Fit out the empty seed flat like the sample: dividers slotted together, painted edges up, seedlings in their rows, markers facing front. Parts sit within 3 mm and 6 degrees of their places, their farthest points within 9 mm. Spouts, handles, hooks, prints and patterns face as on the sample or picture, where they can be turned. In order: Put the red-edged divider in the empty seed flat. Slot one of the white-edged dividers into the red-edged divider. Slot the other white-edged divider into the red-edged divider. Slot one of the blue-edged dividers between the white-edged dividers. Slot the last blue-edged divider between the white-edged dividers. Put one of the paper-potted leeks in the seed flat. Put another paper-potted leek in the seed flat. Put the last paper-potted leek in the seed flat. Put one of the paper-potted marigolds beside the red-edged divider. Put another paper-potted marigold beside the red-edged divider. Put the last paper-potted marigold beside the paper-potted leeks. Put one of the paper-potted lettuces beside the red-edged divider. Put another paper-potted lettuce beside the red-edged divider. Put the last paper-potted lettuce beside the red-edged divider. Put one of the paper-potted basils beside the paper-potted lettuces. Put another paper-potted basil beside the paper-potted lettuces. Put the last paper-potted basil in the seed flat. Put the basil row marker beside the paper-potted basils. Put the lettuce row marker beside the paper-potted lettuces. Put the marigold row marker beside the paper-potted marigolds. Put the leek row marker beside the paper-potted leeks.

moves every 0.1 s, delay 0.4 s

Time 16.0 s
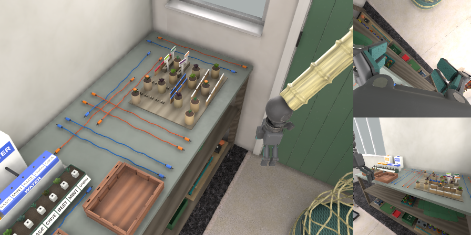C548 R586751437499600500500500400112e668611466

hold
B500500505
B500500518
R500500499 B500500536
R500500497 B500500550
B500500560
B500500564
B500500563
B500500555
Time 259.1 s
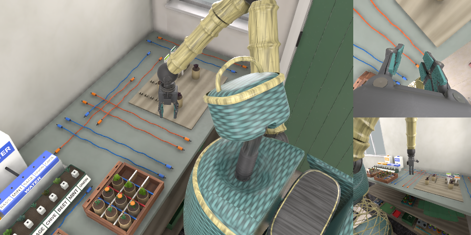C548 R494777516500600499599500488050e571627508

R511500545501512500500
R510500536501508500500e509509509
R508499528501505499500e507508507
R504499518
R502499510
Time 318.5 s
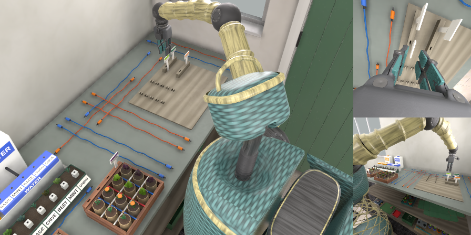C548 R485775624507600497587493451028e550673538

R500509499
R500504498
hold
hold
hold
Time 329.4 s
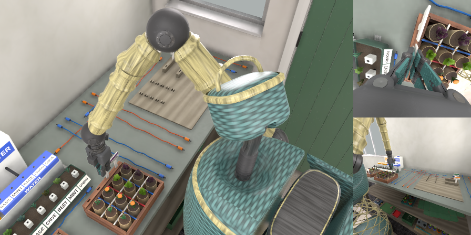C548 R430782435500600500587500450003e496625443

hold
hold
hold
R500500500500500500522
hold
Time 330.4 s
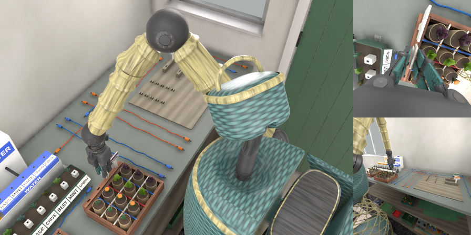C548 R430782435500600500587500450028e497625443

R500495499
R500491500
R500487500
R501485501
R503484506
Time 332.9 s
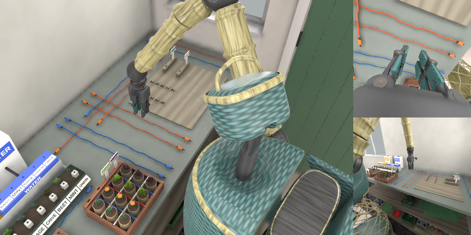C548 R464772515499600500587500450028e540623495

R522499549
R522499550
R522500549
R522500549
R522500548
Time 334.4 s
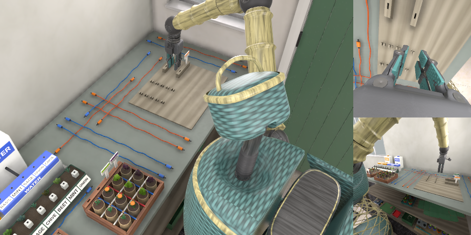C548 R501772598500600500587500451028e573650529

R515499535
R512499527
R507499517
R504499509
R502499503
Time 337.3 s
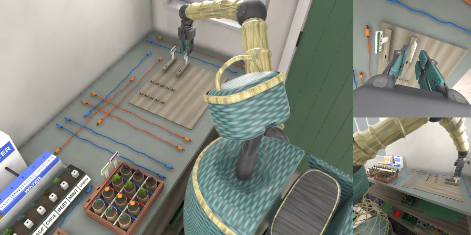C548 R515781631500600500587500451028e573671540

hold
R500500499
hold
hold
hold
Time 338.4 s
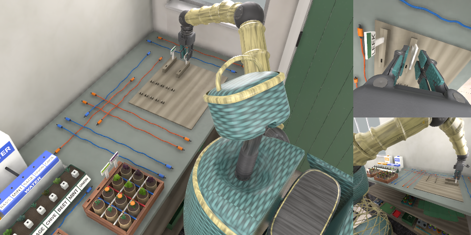C548 R515786631500600500587500451007e572673541

R500495499
R500490499
R499486499
R499484499
R499483499
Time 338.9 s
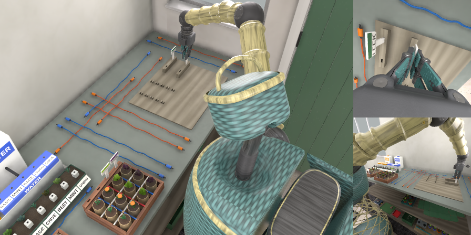C548 R515786631500600500587500451003e572673541

R500480499
R500473499
R500465499
R498456497e507483492
R496451493
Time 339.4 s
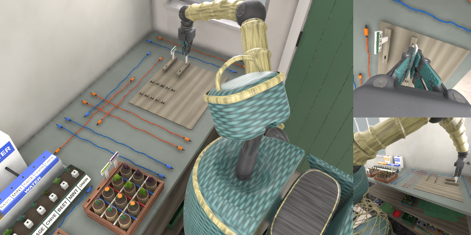C548 R515777631500600500587500451003e574669539

R492453483
R488461474
R491476481
R496491493
hold
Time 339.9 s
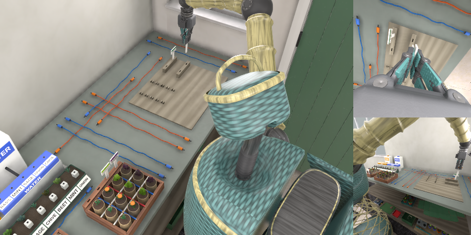C548 R513755627500600500587500451003e578657534

hold
hold
hold
R499497497
R499498497
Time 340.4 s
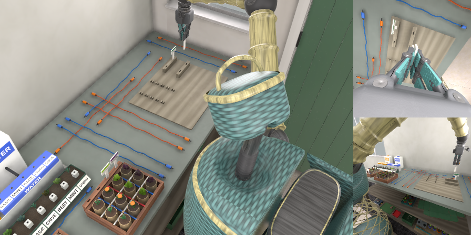C548 R511749623500600500587500451003e578652531

hold
hold
hold
hold
R490495478
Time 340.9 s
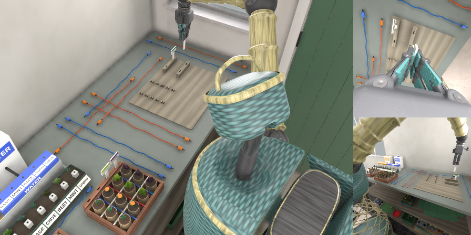C548 R511748622500600500587500451003e578652530

R480493457
R476492448
R475495447
R475498448
R476500450
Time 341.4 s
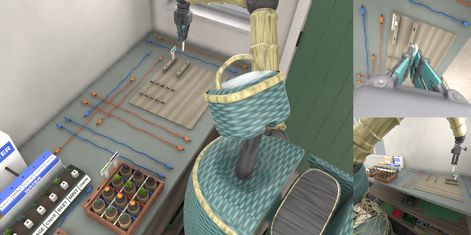C548 R507747614500600500587500451003e579647526

R478500452
R478501451
R476499450e492484484
R476498448e491485483
R477498450
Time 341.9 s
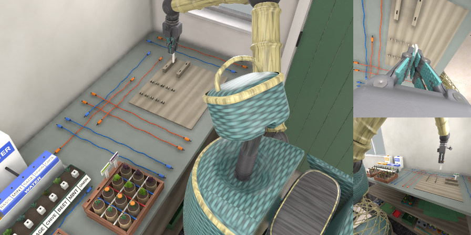C548 R495747585500600500587500451003e575634516

R477499451
R477500451
R476500450
R476499450
R477499450
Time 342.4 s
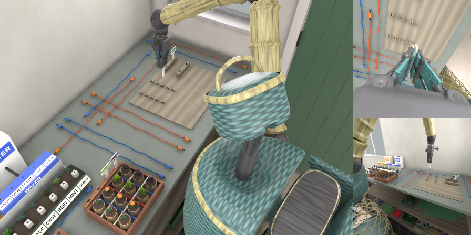C548 R482746557500600500587500451003e569624505

R477499451
R477499451
R477499451
R477500450
R477500450
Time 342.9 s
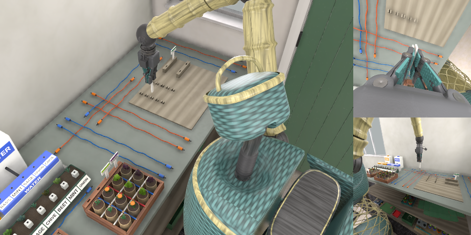C548 R470746530500600500587500451003e558617493

R476499451
R476499451
R477500450
R477500451
R476499451
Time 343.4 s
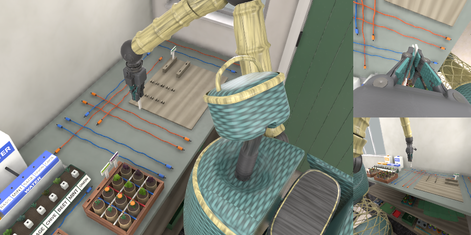C548 R458746502500600500587500451003e547612480

R477499451
R477499451
R477499451
R476500451
R476500451
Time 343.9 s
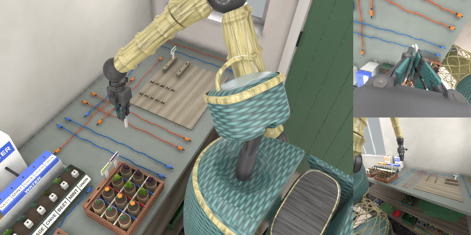C548 R446746474501600500587500451003e535609465

R477500451
R477501451
R477504452
R478509454e476507471
R480513460e476509475
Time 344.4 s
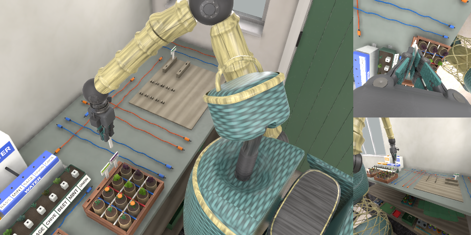C548 R433746447501600500587500451003e523610450

R486518470e478512494
R491519480e482512506
R496515492e488508505
R498510497e493504501
R500505498e497502500
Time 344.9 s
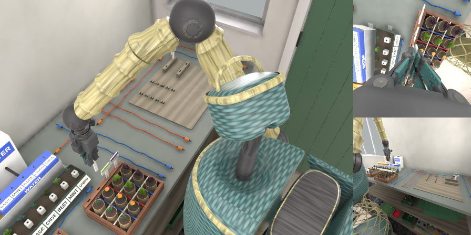C548 R423752423501600500587499451003e510614437

R500502500e499501499
hold
hold
hold
hold
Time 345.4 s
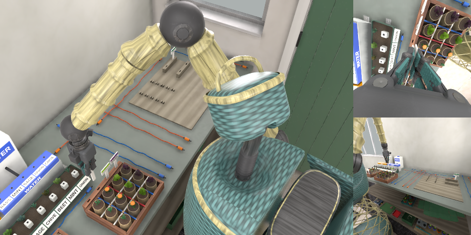C548 R422757421500600500587500451003e506617438

hold
hold
R501501501
R502502502
hold
hold
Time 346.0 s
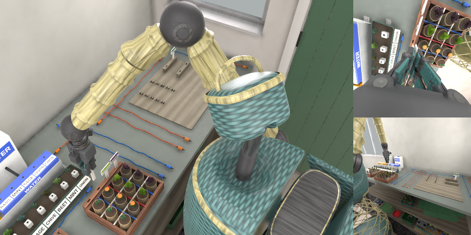C548 R422757421500600500587500451003e506617438

R500500500
hold
R500501500
R500504499
R500509499
R500517500
R501523500
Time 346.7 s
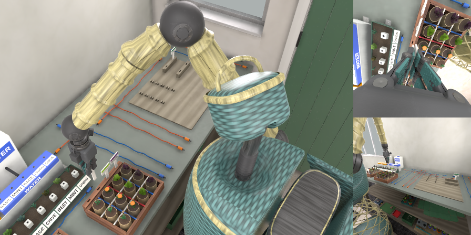C548 R422758422500600500587500451003e506617438

R501526500
R500526500e485512503
R500519500e489510508
R500510500e494506509
R500504500e497503505
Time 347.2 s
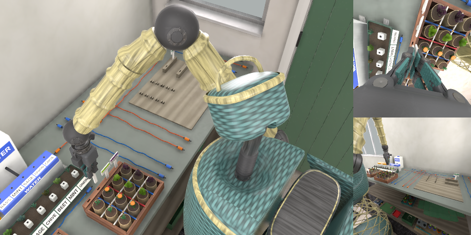C548 R422767421501600500587499451003e500621438

Re499501502
hold
R500500500
hold
hold
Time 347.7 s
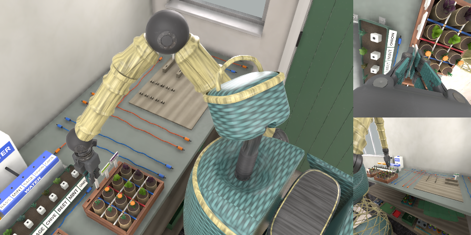C548 R422774422500600500587500451003e497624441

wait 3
R500501500
R500502500
R500503500
R501504500
R501505500
R500506500
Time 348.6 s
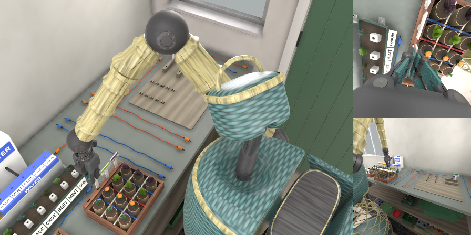C548 R422775422500600500587500451003e496625441

R500506500
R500505500e497503501
R500505499e497503503
R500506499e497504504
R500506500e497504504
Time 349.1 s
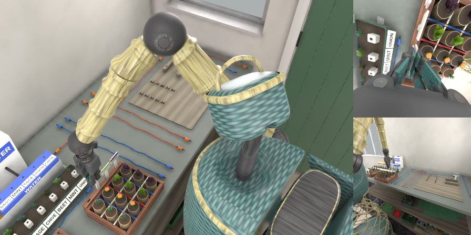C548 R422778422500600500587500451003e494626440

R500505500e497503504
R500505500e497503504
R500505500e497504503
R500504500e498503503
Re498501502
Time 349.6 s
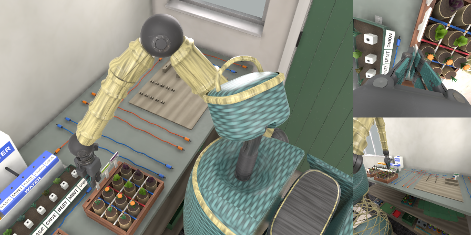C548 R422781422500600500587500451003e493628442

hold
hold
hold
R500500500
hold
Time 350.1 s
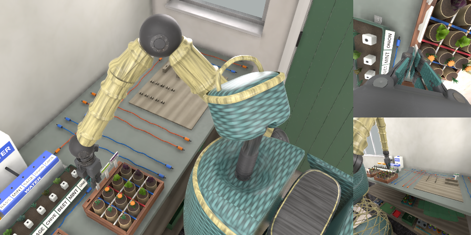C548 R422782422500600500587500451003e492629443

hold
hold
R500500500500500500522
hold
hold
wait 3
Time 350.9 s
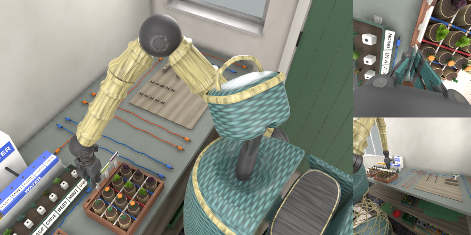C548 R422782422500600500587500451011e492629444

R500499500
R500496500
R501492500
R501487499
R501485502
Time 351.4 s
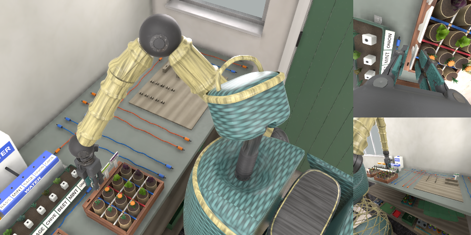C548 R422782422500600500587500451028e492629444

R503485509
R505488513
R503493509500501500500
hold
hold
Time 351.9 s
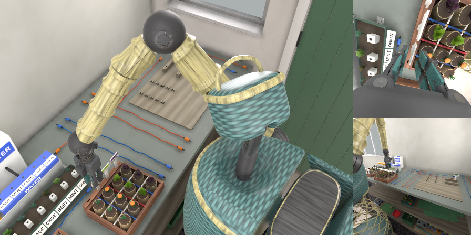C548 R423776422500600500587500451028e496625446

hold
R508499520
R515499541
R518499551
R519500552
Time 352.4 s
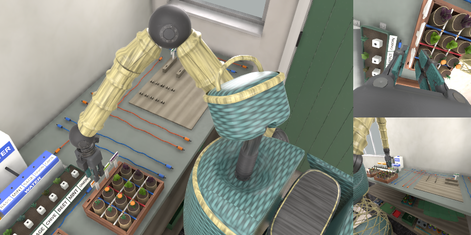C548 R423773425500600500587500450028e498624447

R519499551
R519499551
R519500552501499500500
R519500552
R518500551
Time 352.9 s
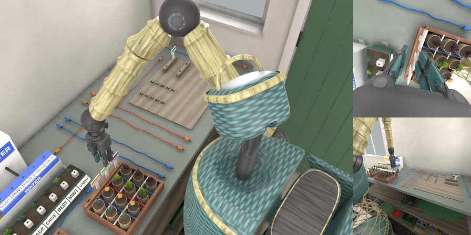C548 R431773449500600499587500450028e508623465

R518499552
R519499553
R519500552
R518500551
R518499551
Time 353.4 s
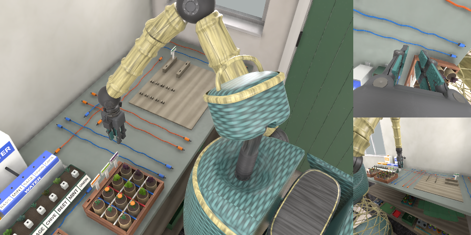C548 R441773478500600500587500451028e520624483

R518499552
R518500551
R518500552
R518500551
R518500551
